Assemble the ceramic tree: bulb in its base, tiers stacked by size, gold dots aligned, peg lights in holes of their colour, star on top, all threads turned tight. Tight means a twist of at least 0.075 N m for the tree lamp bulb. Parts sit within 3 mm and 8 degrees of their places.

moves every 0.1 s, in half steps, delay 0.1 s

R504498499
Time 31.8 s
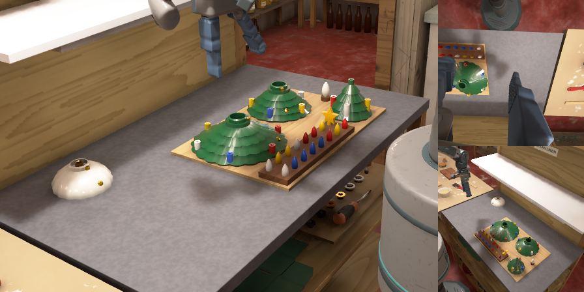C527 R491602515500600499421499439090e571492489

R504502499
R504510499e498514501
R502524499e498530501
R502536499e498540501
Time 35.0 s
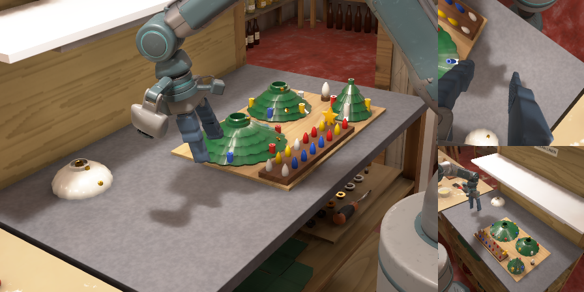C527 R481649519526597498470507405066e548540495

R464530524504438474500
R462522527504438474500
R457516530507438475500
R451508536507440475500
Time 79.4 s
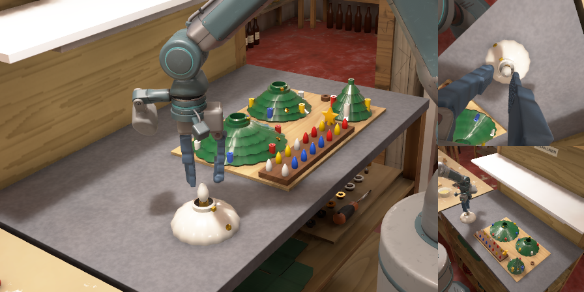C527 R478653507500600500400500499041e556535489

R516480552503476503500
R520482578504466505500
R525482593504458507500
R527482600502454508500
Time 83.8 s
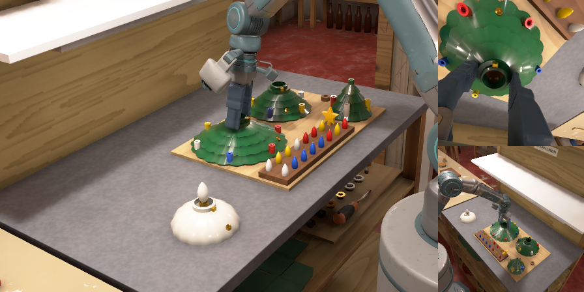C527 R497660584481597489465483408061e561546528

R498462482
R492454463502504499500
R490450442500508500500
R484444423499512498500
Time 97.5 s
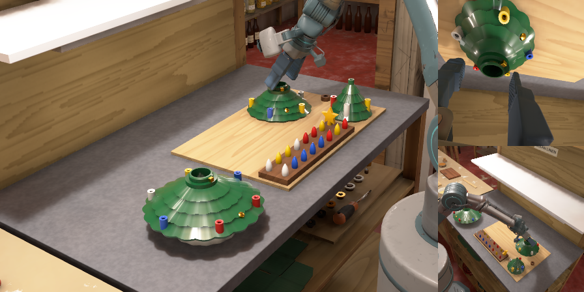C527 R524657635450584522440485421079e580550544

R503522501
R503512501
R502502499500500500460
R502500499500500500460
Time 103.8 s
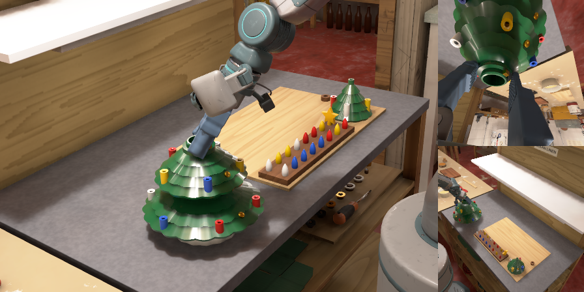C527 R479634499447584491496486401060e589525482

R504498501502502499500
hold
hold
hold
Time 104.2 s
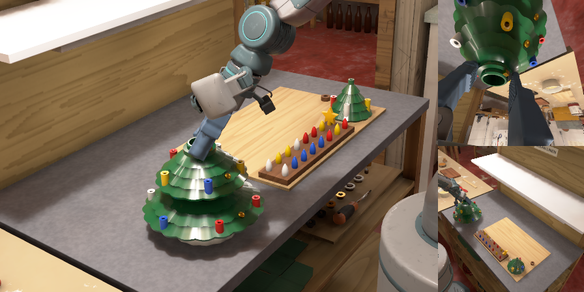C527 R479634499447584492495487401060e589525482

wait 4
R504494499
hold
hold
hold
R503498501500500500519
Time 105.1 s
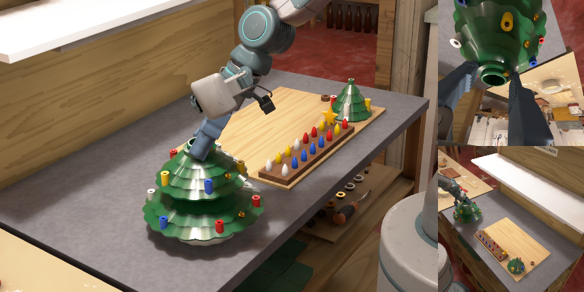C527 R479634498447584492495487401060e589525482

hold
hold
hold
hold
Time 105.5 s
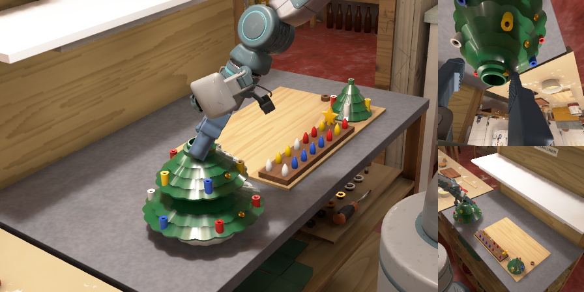C527 R479634499447585491495487401079e589525483

R503492497
R503484495500500500460
R503466497500500500460
R504450501500500500460
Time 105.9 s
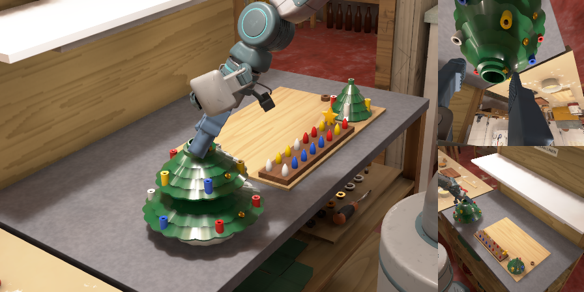C527 R479631498447585491495487401058e591525482

R516446518499498498471
R533454540499498496500
R552466565498498492500
R569478585496498489500
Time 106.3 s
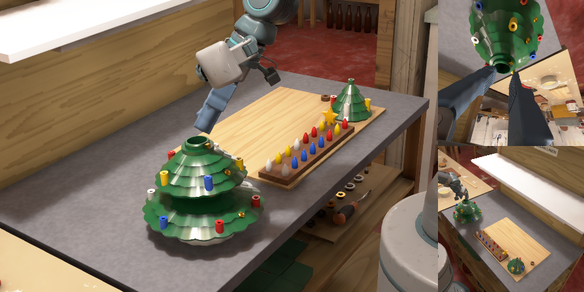C527 R486621506450586490496486401029e598524480

R577488598496498489500
R580496601496498489500
R580502601498498486500
R580506601497498484500
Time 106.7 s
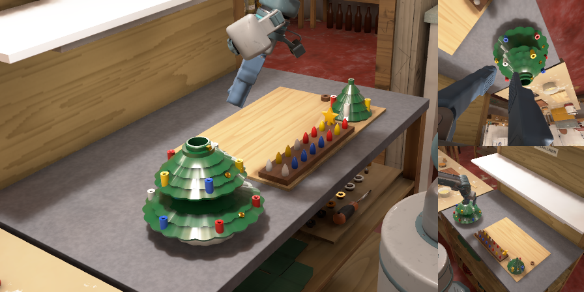C527 R503620528457589486497483402029e598524481

R580506601497498484500
R582508600497496484500
R581512598499496484500
R579514599499498484500
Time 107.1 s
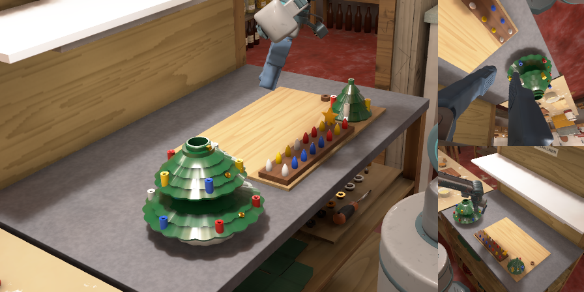C527 R520622550467593482498480402029e593525490

R578516601497498484500
R580516601497498484500
R580518601500498485500
R579518599500496485500
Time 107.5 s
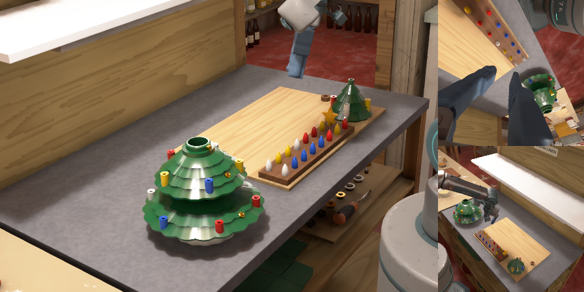C527 R537625572476595479497478402029e589528505

R577520599497496484500
R577522599498498486500
R577524599500498485500
R577524599500498485500
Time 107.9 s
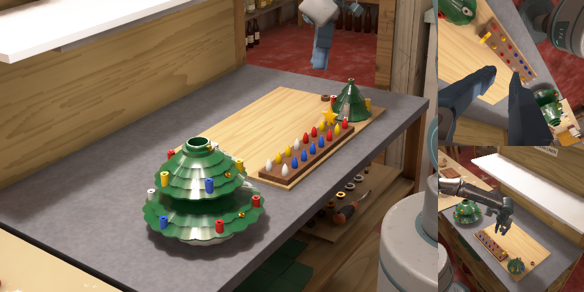C527 R552629591485596477497476403029e588533518

R575526600498498486500
R575530598498498488500
R570536589501498489500
R560542578501498489500
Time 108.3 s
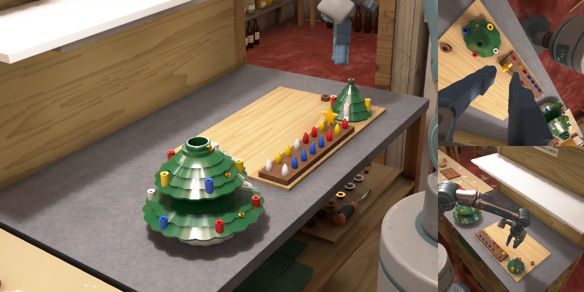C527 R571636615494596474496474404029e590546541

R542542554500498492500
R524540530500498494500
R510528512
R503512501
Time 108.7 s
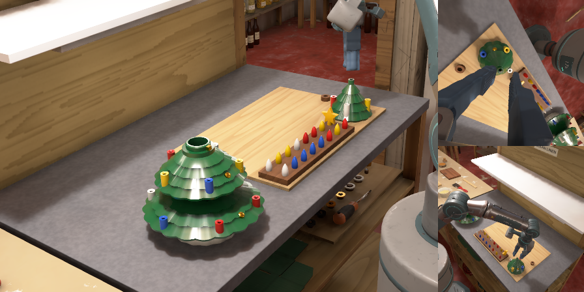C527 R577644623498596473496473404029e591553550

R499502498
hold
R499498498
hold
hold
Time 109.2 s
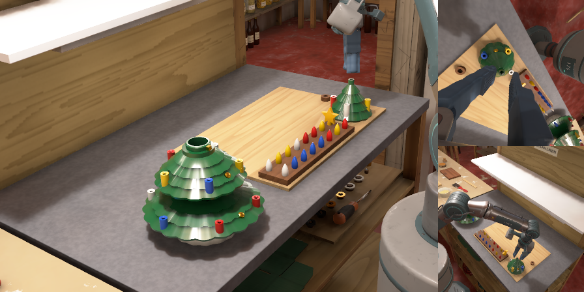C527 R577645624499596474496474404029e590554550

hold
hold
R496498495
R496498493
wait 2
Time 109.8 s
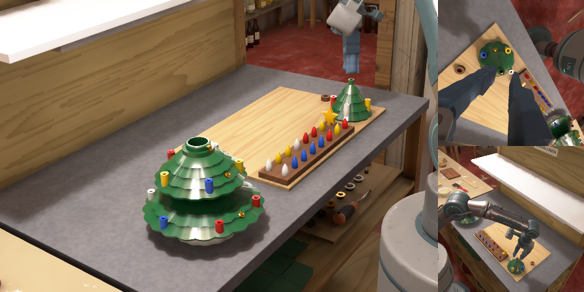C527 R577646623499596474496474404029e590554550

R499496498
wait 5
R501506497
R500516500
R500526500
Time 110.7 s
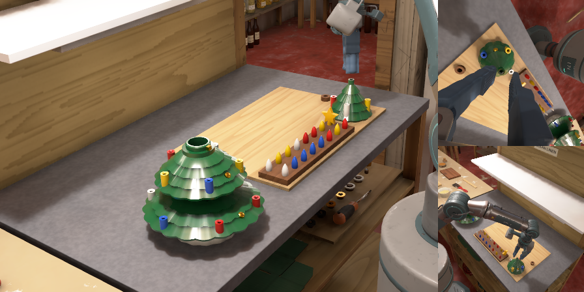C527 R577647624499596474496474404029e590554551

R500532500
R500530500
R501522502
R501510502
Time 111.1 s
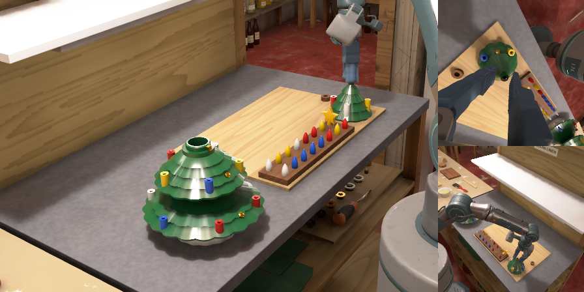C527 R577654624499596474496474404029e590557553

R500500500502500499471
hold
R499498498
hold
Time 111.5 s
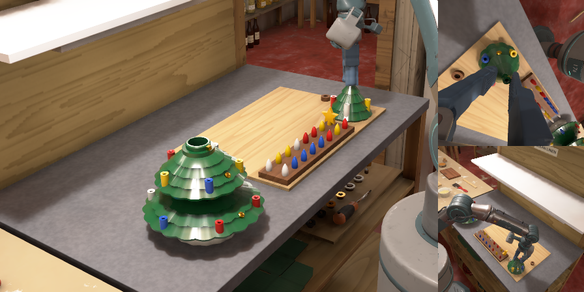C527 R577654625499597474496474403019e590557553

R499496498
R499488498
R499474496
R495456491500502500500
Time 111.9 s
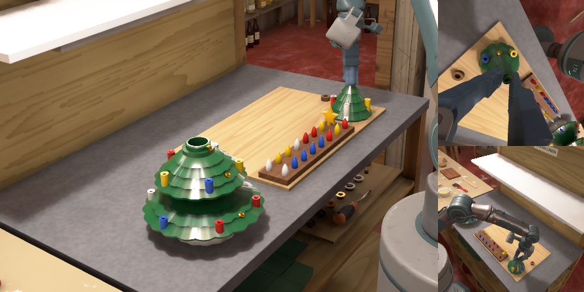C527 R577653625499597474496474404015e590556553

R489440485500504500500
R474426464500508500500
R457418444502514499500
R443418426502518499500
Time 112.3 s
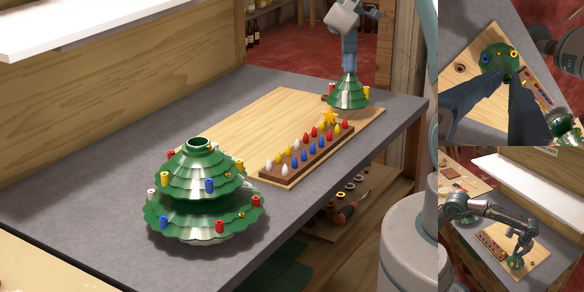C527 R573640620498597474491474404015e589548544

R434426416500522500500
R431434413498524501500
R428440410499524503500
R427442408501526502500
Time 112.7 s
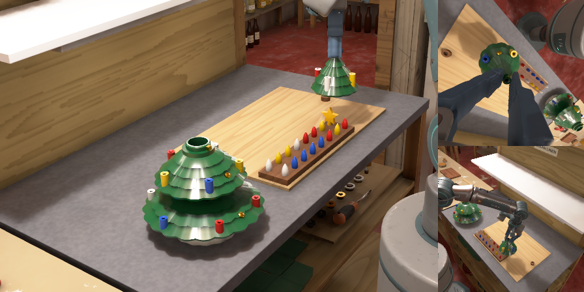C527 R558625602494597476475475406015e586537526

R426444406500526500500
R424448404498524501500
R422452405499524503500
R424454404499526503500
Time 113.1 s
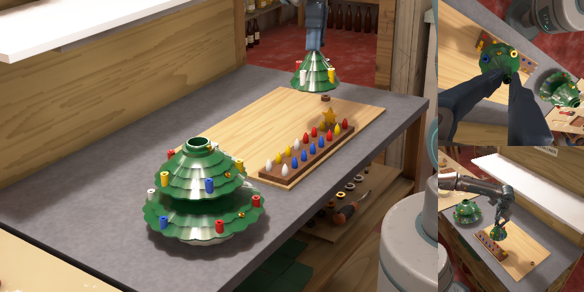C527 R542614582490597478458475413015e586530509

R423456402499526503500
R421460403499526503500
R421464403499526503500
R421466403499526503500
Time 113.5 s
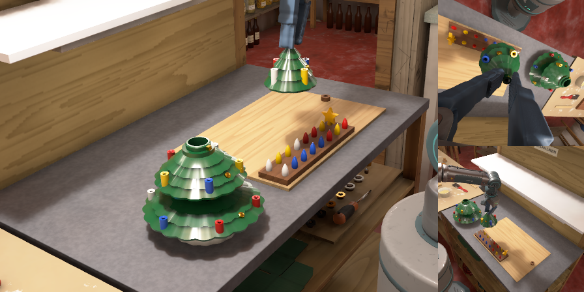C527 R525606561485597480442475423015e588526496

R421468401499526503500
R419472402501526502500
R419476402499526503500
R419480402499528503500
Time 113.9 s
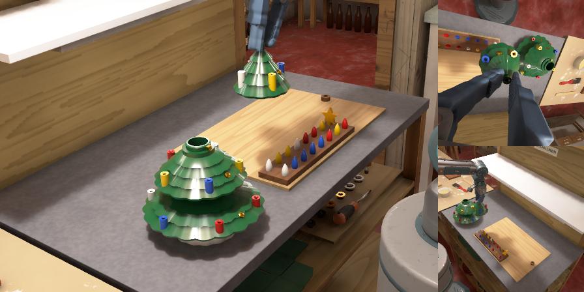C527 R509600543482597483429476434015e590525489

R419484402499528503500
R420488399499526503500
R421496403499526504500
R431506415499524504500
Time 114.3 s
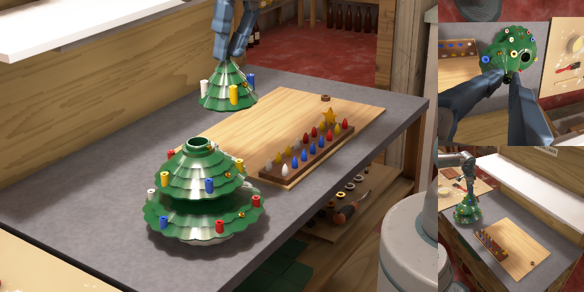C527 R489598519479597488416475452015e588525485

R444516429499518503500
R462526453499512503500
R480530477
R495518491498502501500
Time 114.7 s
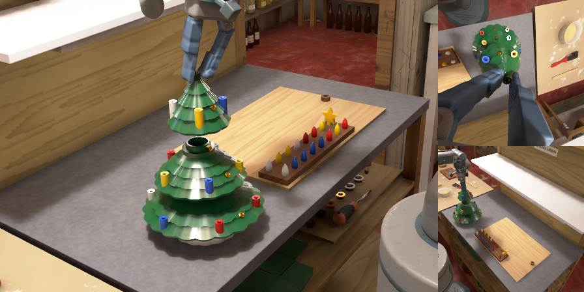C527 R478603505476597491411475463015e584526484

R501506497
hold
hold
hold
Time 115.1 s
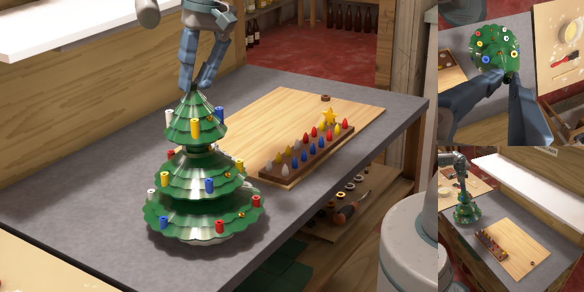C527 R478605505476597490411474463015e583526484

hold
hold
R507496502
hold
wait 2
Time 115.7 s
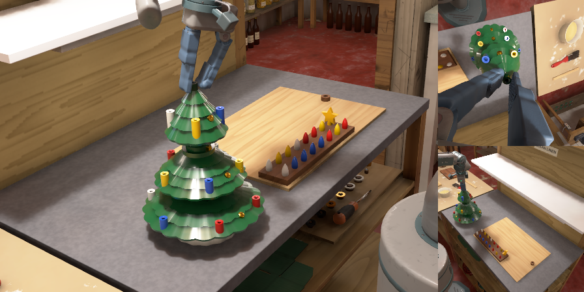C527 R478605505476597490411474463015e583526484

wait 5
R504508501
R506520500501500497500
R506524500
R504522501
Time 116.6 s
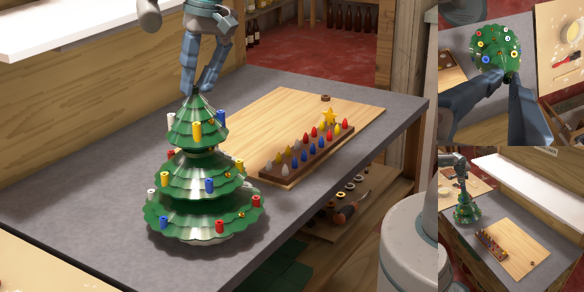C527 R478607505477597490411475463015e583526485

R504518501
R504512499
R504506499
hold
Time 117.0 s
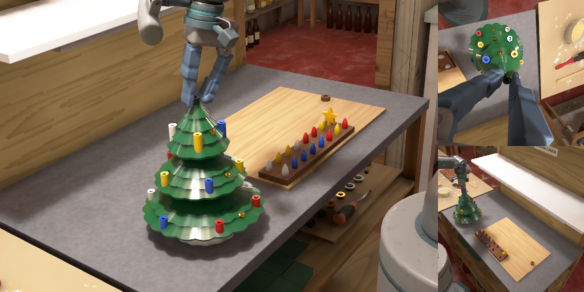C527 R478612506477597491410475463015e582526485

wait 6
R504496499
hold
hold
hold
R503498501500500500514
hold
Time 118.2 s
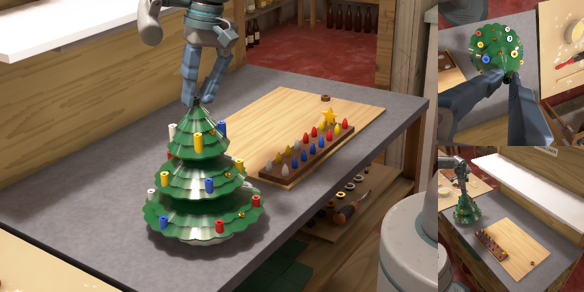C527 R478612506478597491410476463015e582526485

hold
R504496499
hold
hold
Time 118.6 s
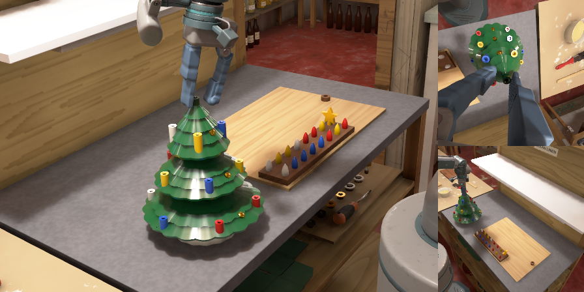C527 R478612506478597491410476463029e581526485

R504496499
R501490497
R499480498500500500491
R502462499498502501500
R508452506499504503500
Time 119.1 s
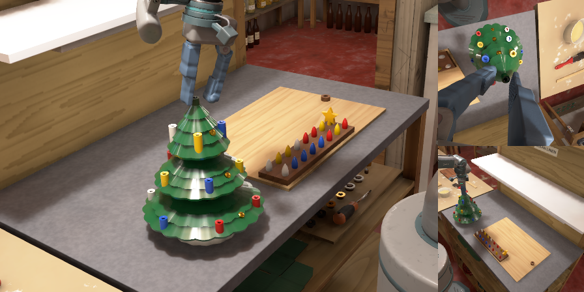C527 R478610505478597491410476463029e582526485

R522460518498510501500
R537476530497516499500
R547498542497522499500
R556522545496524499500
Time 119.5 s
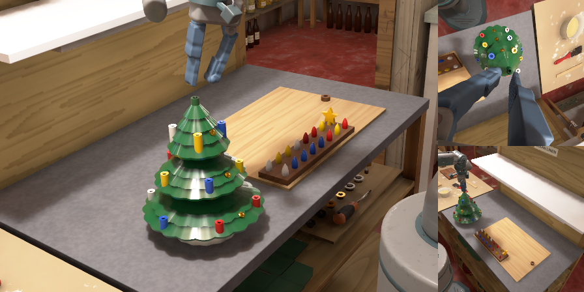C527 R482603509477597491408475470020e586525484

R559546549496528499500
R562564552496530499500
R566576557496532499500
R569582558496534499500
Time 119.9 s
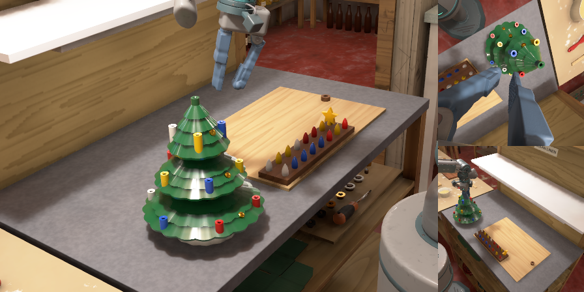C527 R496614521475596492404474494020e593525483

R569584558496536499500
R568586556496536499500
R566588557496536501500
R566588557496536501500
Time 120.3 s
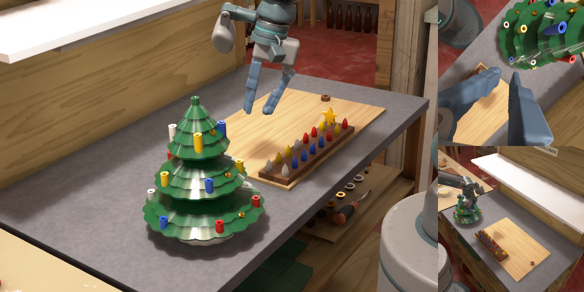C527 R508631533473596494405474518020e593525485

R566588557496534501500
R563586554496534501500
R555578548496530501500
R546564540498524501500
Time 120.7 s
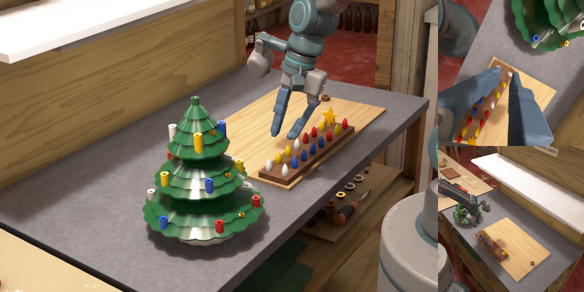C527 R522651546470595497413474543020e588526493

R534548529500518500500
R522532516502512499500
R511516507
hold
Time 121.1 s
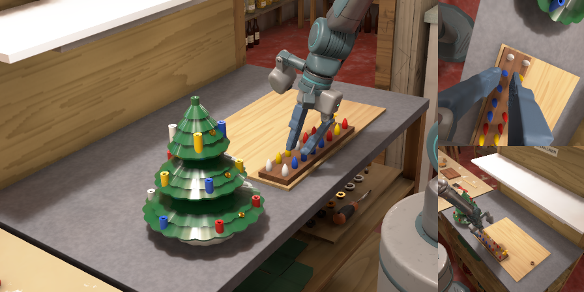C527 R530662553469595500421474556020e585528502

hold
R499498498500500500500
hold
hold
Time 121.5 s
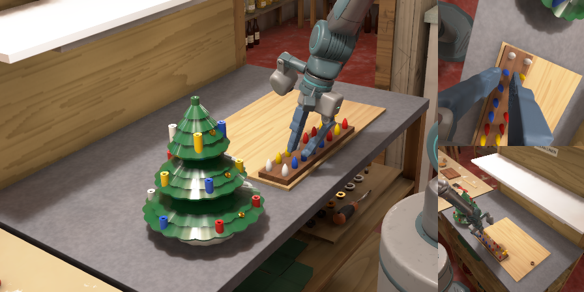C527 R530663553469595500421474556020e585528502

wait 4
R499504503
R497512505
R497522505
R497528505
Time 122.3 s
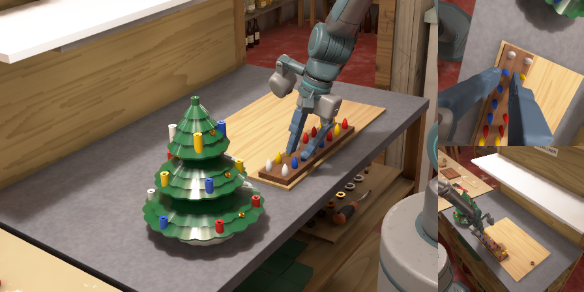C527 R529666554469595500421474556020e583529505

R501528502
R503520497
R505510496
R503502497500500500488
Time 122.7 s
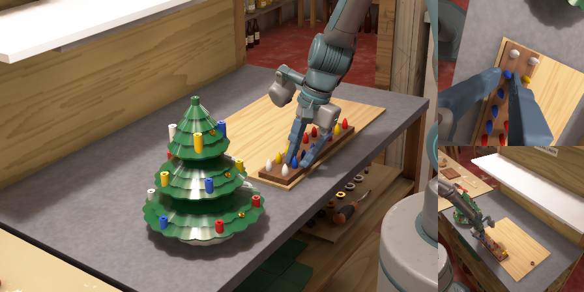C527 R529671554469595500421474556020e580531509

hold
R501498497
hold
hold
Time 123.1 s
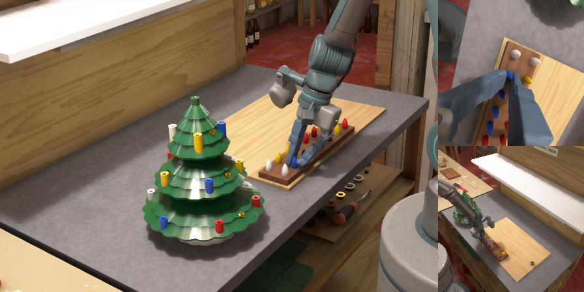C527 R530671554469595500421474556010e580531509

hold
R501498497500500500497
R501490497
R499478498
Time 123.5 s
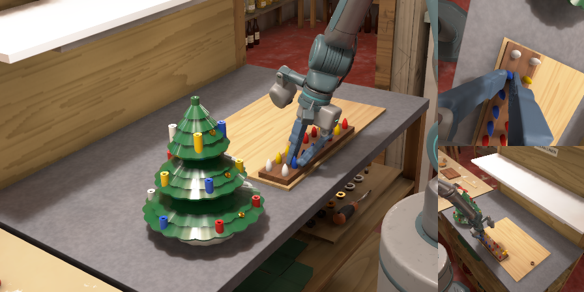C527 R530671554469595500421474556010e580531509

R496466495
R488458489
R474446479
R458436467
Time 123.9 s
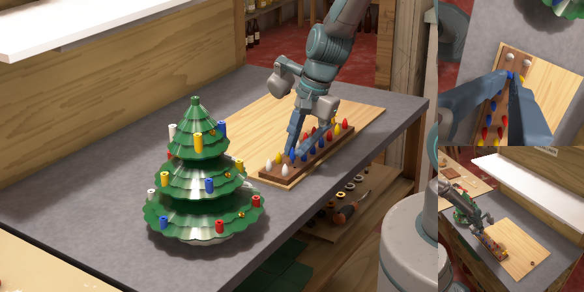C527 R527661552469595500421474556010e584528501

R443434453
R432438444
R425448440
R425464440
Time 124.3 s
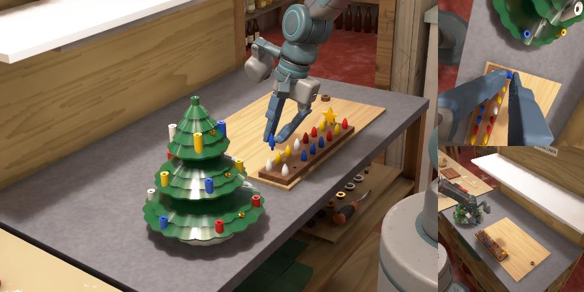C527 R512649540470595500421475556010e587526491

R435486445
R446504454499500503500
R465518467
R479522481
